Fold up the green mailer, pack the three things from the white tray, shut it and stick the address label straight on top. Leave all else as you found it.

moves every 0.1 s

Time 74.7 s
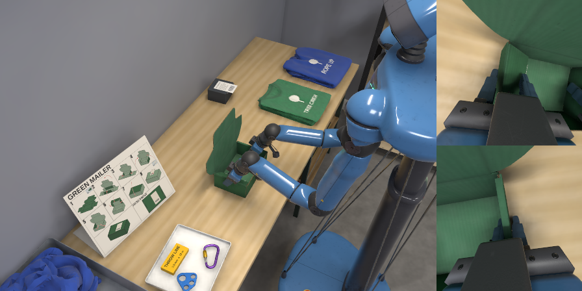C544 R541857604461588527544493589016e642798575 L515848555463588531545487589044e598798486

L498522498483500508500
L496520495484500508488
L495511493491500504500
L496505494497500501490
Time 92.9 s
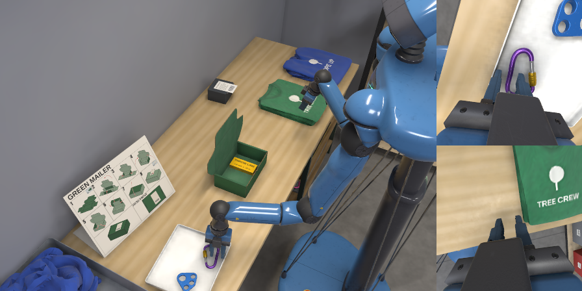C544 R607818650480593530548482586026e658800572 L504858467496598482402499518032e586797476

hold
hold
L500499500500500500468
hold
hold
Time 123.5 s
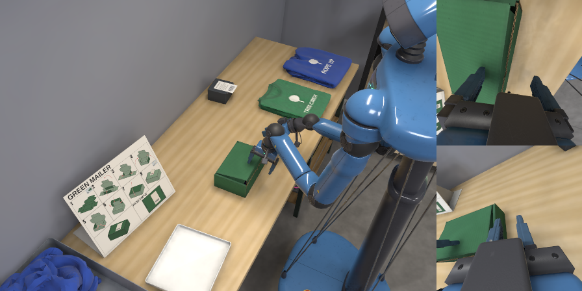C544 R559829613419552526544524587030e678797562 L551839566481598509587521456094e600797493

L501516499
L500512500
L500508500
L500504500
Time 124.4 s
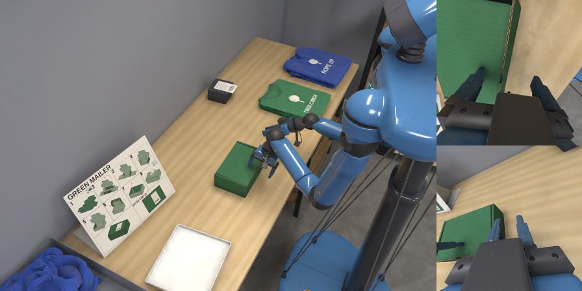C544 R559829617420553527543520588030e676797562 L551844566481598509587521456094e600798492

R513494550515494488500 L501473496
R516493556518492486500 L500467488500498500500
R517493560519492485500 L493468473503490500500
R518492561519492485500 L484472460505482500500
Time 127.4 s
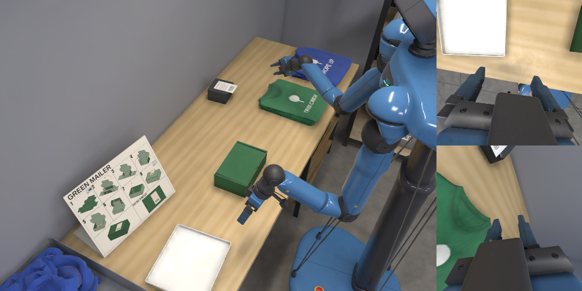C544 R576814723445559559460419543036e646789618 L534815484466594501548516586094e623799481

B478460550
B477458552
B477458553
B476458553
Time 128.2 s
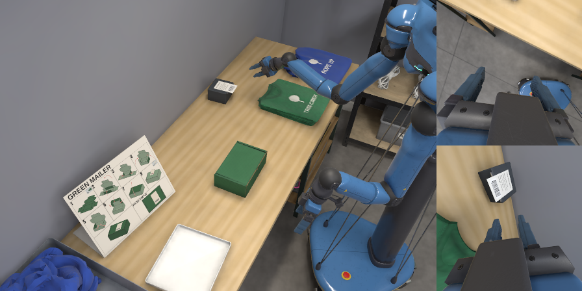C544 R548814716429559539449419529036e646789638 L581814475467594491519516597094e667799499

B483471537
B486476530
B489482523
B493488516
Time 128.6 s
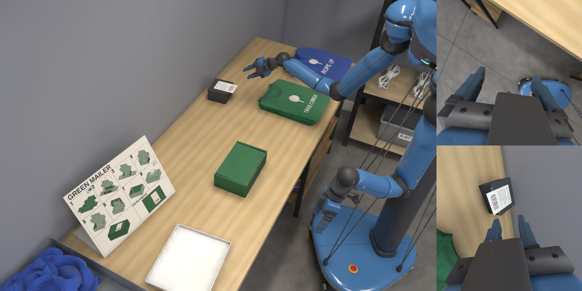C544 R540814712426559532446419524036e645790644 L596814476468594488510516598094e678799508

B496494508
hold
hold
hold
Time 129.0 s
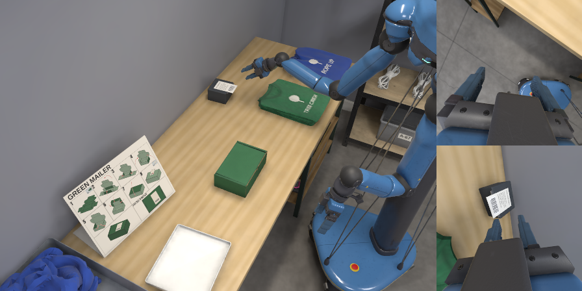C544 R538814711425559531446419523036e645790644 L597815476468594487508516598094e680799509

hold
hold
L500500501
R500505500e500505500 L500505500e500505500
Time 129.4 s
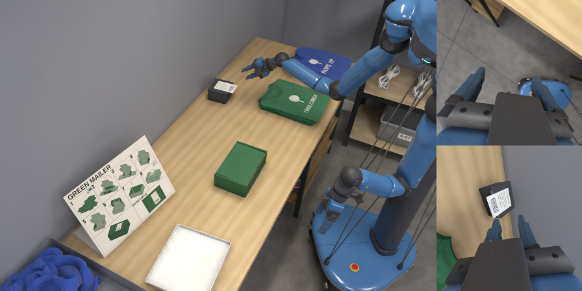C544 R538814711425559531446419523036e645790644 L597815476468594487508516598094e680799509

R500513499e500514500 L500513499e500514500
R500521499e500520500 L500521499e501520500
R500525500e500521500 L500525500e502521501
R500525501e500520500 L500524500e502520501
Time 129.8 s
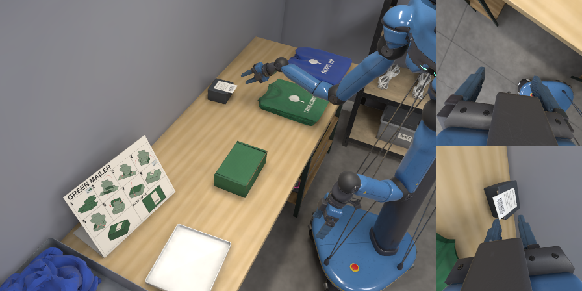C544 R538823711425559531446419523036e645797644 L597824476469594487508516598094e681807509

R500520500e500520500 L500520500e501520500
R500517500e500520500 L501518500e500520500
R500514500e500520500 L500514500e498520499
R500507500e499513501 L500507500e497514499
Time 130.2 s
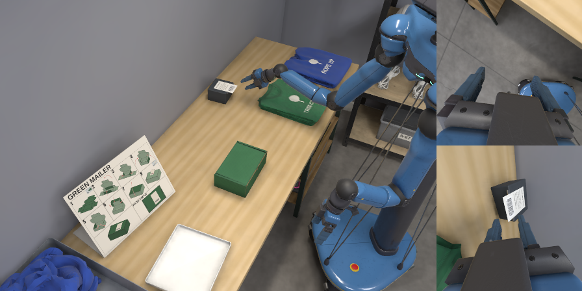C544 R538831711425559531446419523036e645806644 L597832476468594487508516598094e681816509

hold
hold
hold
hold
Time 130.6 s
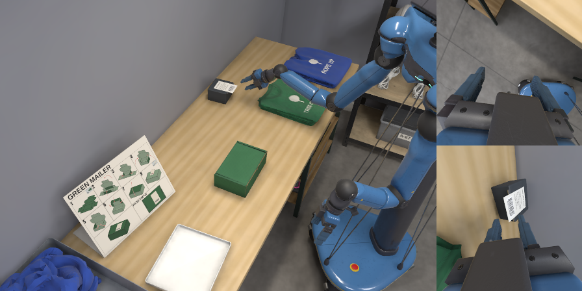C544 R538831711425559531446419523036e645807644 L597832476468594487508516598094e680817509

R494513504501500503500
R486526508503500506500
R479529511503500507500
R474524512503500507500
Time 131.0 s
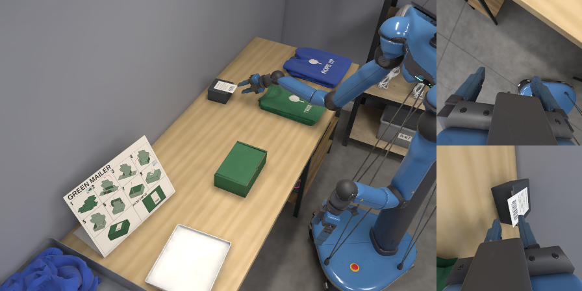C544 R533840714421552532452415520036e642805646 L597832476469594487508516598094e680817509

R476515512503500505500
R481507509502500503480
R489500504
R497497501500500501464
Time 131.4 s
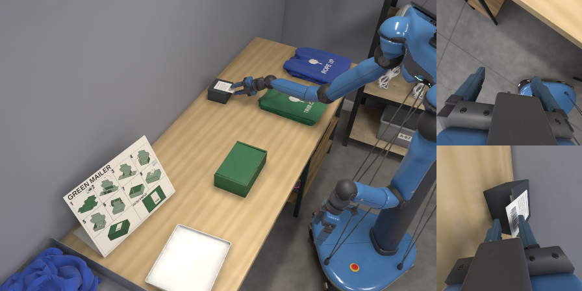C544 R524844718418547534456412518036e635799651 L597832476469594487508516598094e680817509

R500495500
R501494500
R500494500
R500500500
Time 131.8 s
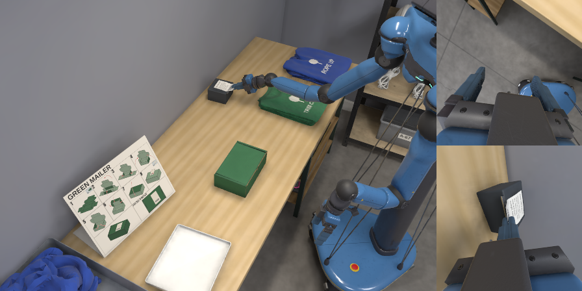C544 R524840718418545534458411517000e635800651 L598832475468594487508516598094e680817509

R501503499499500498500
R501502499
hold
hold
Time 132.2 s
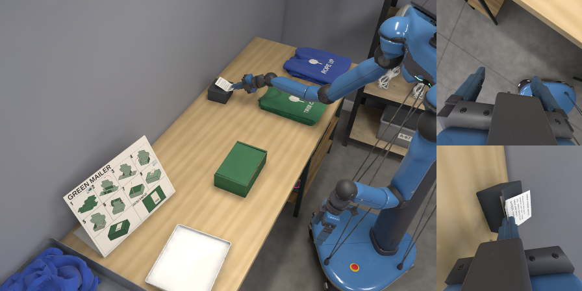C544 R524840718418546534458411517000e635800651 L597832476469594487508516598094e680817509

R502499499 L500500500
R502494499
R503482500
R504471498
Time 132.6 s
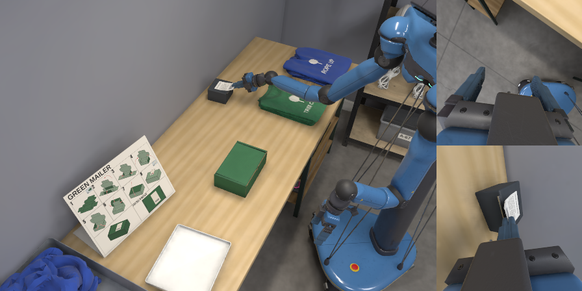C544 R524838718418547534457412518000e636801650 L597832476469594487508516598094e680817509

R507463493
R507458485
R506465467
R505476448500501500500
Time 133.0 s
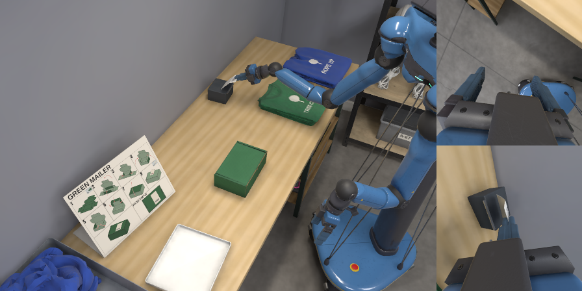C544 R528820710418547534457412518000e640805645 L597832476468594487508516598094e680817509

R503488436
R502497433500501500500
R502501432
R503502431
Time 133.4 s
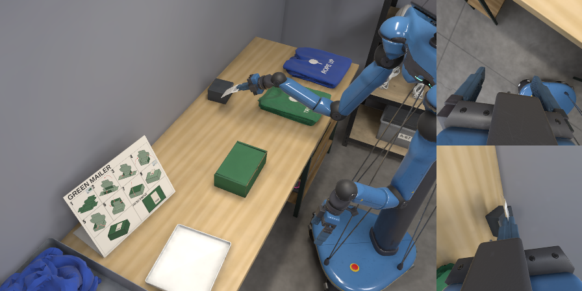C544 R529817681419547536457412519000e648811631 L597832476469594487508516598094e680817509

R503502431500501500500
R502502431
R502502431
R502502432500500500500
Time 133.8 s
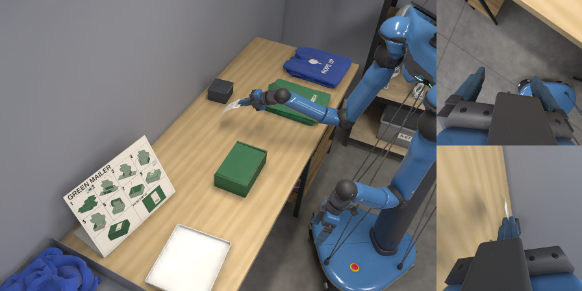C544 R531818651420547537457412519000e654814621 L597832476469594487508516598094e680817509

R502501432500501500500
R502501432
R503502432
R503502432499501500500
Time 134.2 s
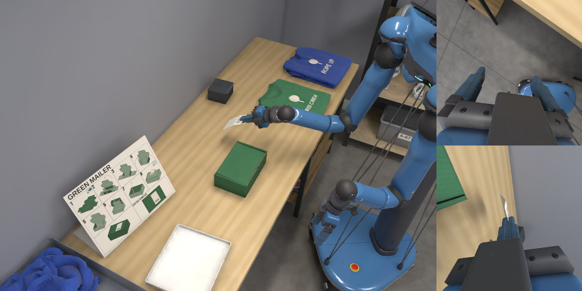C544 R532818624420547538457412520000e654814614 L597832476469594487508516598094e680817509

R502501432
R502501433500501500500
R502502436
R502501440
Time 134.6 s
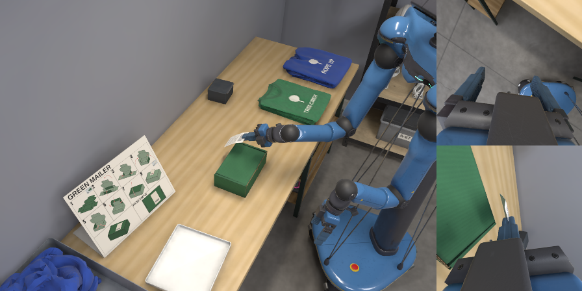C544 R533819591421547540458412521000e648811604 L597832476469594487508516598094e680817509

R502501451
R502501464500500500500
R501500481
hold
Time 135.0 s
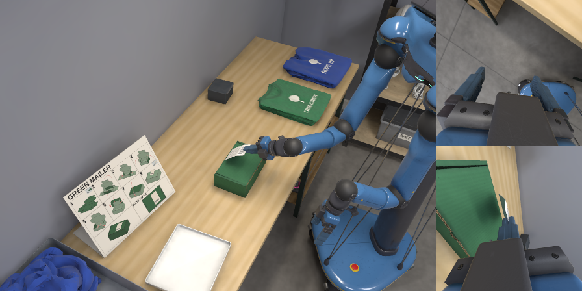C544 R534819575421546540458411520000e645808596 L597832475469594487508516598094e680817509

hold
hold
R504509499499500500500
R507516498
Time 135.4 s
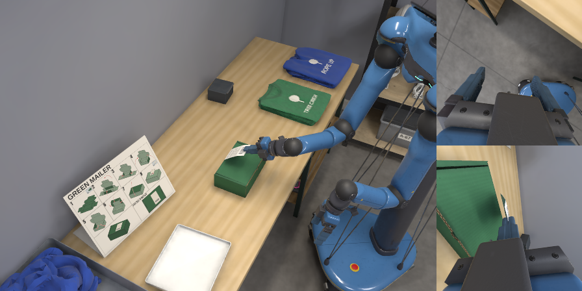C544 R534820575421547540458412521000e645808596 L597832476469594487508516598094e680817509

R505516499
R502514500
R504515498
R507516497
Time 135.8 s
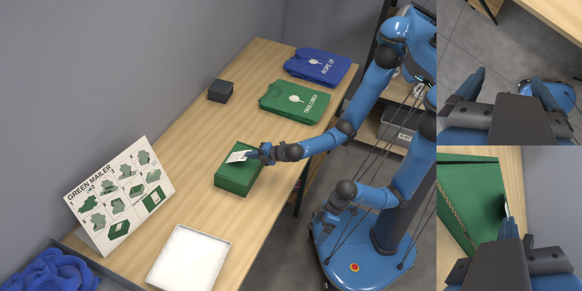C544 R536827574421547539458412521000e647809597 L597832476469594487508516598094e680817509

R508517496
R507519496
R506517497
R504514499
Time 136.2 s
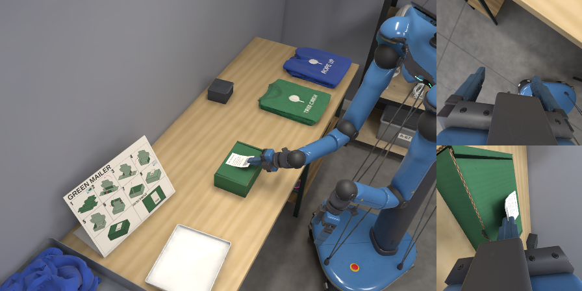C544 R539835572421547539458412521000e649810597 L597832476469594487508516598094e680817509

R503510499
R502506499500500499514
R501501499
R502499499
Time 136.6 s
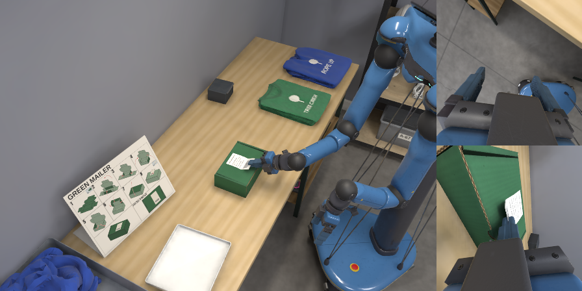C544 R540839572421547539458412521000e650810597 L597832476468594487508516598094e680817509

R502497499
R502496499
R505497497
R510498496
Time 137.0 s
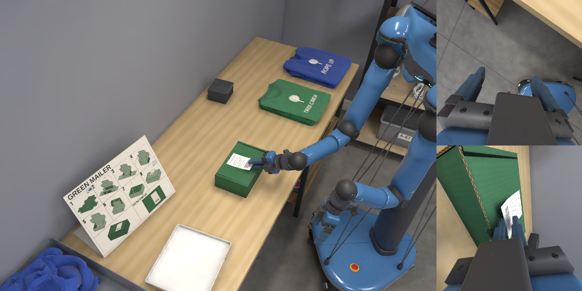C544 R541838571421547539458412521014e650810597 L597832476469594487508516598094e680817509

R513498494
R514498493
R509498496
hold
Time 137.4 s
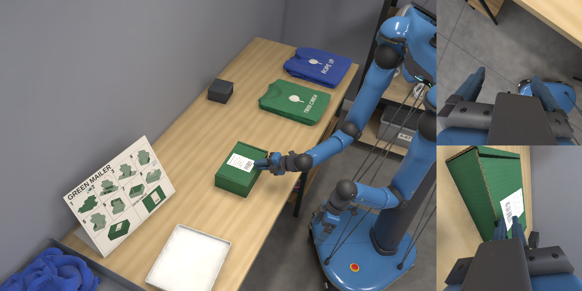C544 R546837569421547539458412521014e653811598 L597832476469594487508516598094e680817509

hold
hold
R493497504494500488524
R487493507487500475500
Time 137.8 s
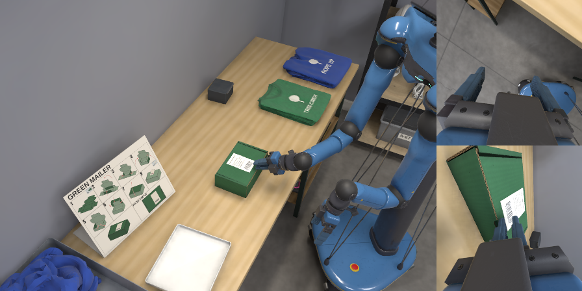C544 R545836570425555538451416524014e651811598 L597832476468594487508516598094e680817509

R484491507485500471500
R484493507485500470500
R480498509485500470500
R477502511486500471500
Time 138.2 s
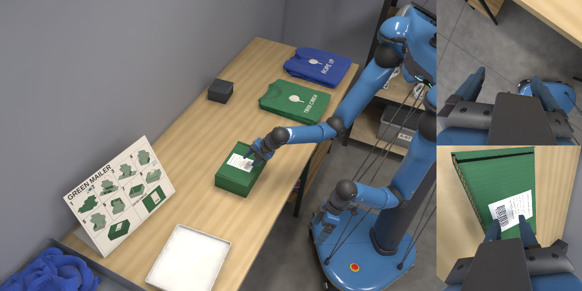C544 R539834572453585523424448538038e631801596 L597832476468594487508516598094e680817509

R478504511487500474500
R481504510488500478500
R484506508490500481500
R489512506494500488500
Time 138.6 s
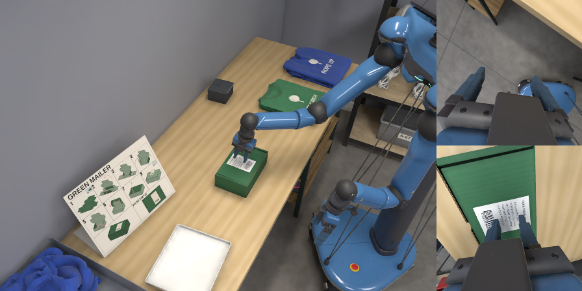C544 R528837577492600504411491545038e610783598 L597832476468594487508516598094e680817509

R493516505497500494500
R497514502
R499507501
R501504500
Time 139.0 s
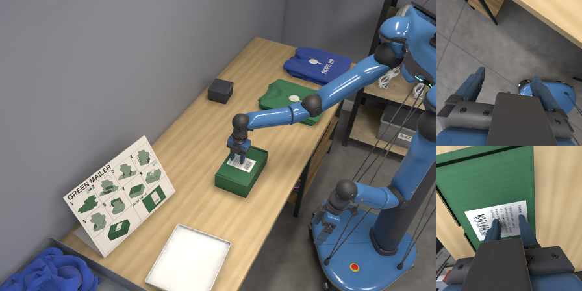C544 R526841579497600501411497545038e605777599 L598832476468594487508516598094e680817509

R501503500
R503497499
R506492497
R516493492
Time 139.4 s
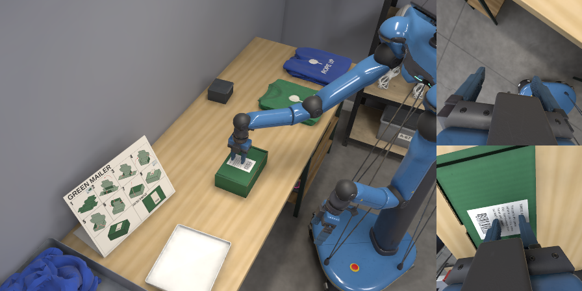C544 R527840578498600501411497545038e606779599 L597832476469594487508516598094e680817509

R524498489
R519505492
R508509496
R502509499
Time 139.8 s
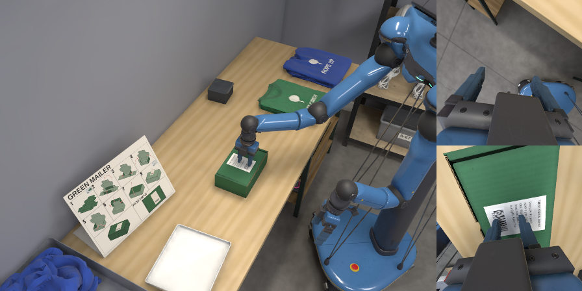C544 R535841575497600501411497545038e612786598 L598832476468594487508516598094e680817509

R500506500
hold
hold
hold
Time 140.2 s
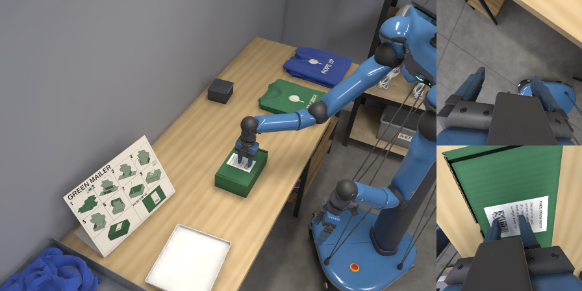C544 R535841575497600501411497545038e612786598 L598832476468594487508516598094e680817509

R500497500
R503490500500500501532
R511486503501503506500
R521486507503506511500
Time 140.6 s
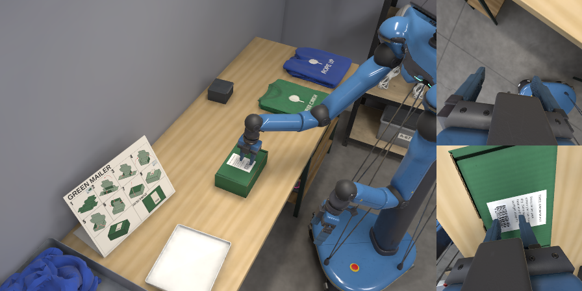C544 R538837576491600503413491548044e616790599 L597832476469594487508516598094e680817509

R528485509504507514500
R534483511505508517500
R537482514506510519500
R540480515506511520500
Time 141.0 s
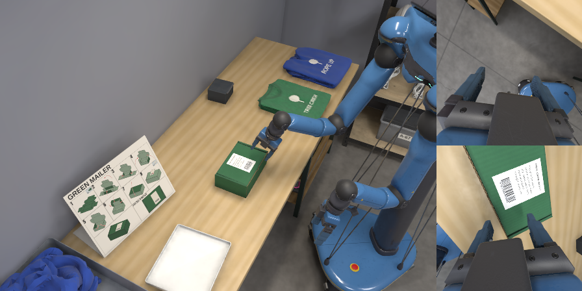C544 R553830581466593513426465557070e637806602 L597832476469594487508516598094e680817509

R544477516506512522500
R542477516506511522500
R535481513506509518500
R522487509504507511500
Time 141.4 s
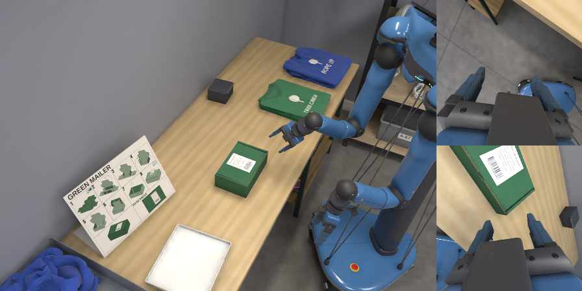C544 R570821587444578527448442563070e660815608 L598832476468594487508516598094e680817509

R509495504
hold
R499500500500500500500
hold
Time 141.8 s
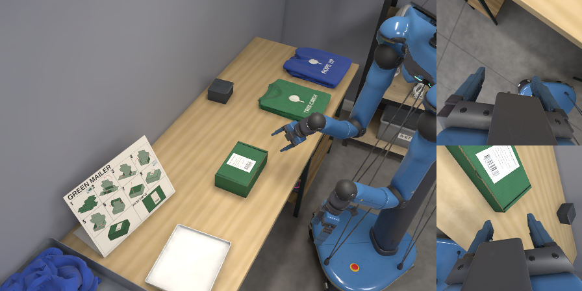C544 R571820587443577528451440563070e662815609 L597832476469594487508516598094e680817509

hold
R501500500
hold
hold
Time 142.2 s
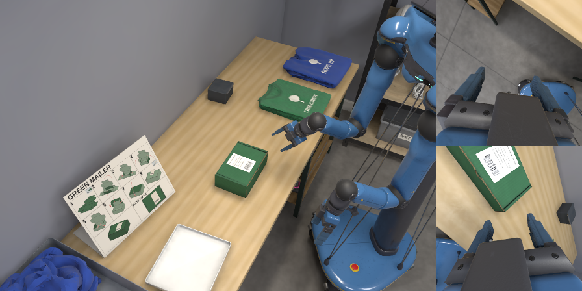C544 R571820587443577528451440563070e662815609 L597832476468594487508516598094e680817509

hold
hold
hold
hold
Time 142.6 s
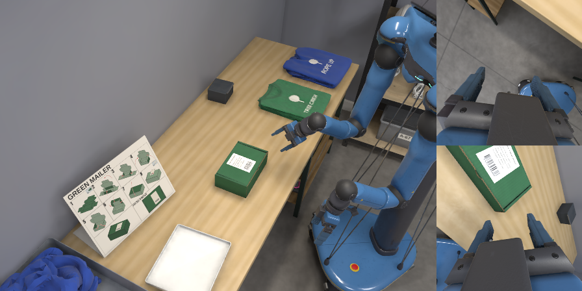C544 R571820587443577528451440563070e662815609 L597832476469594487508516598094e680817509

hold
hold
hold
hold
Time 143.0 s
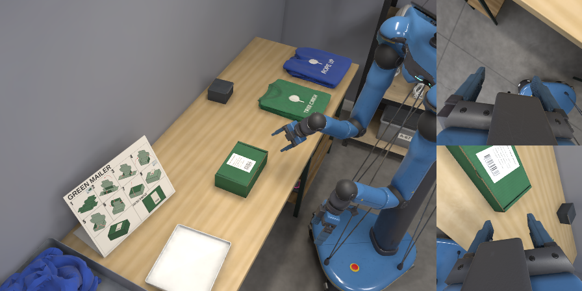C544 R571820587443577528451440563070e662815609 L597832476469594487508516598094e680817509

done
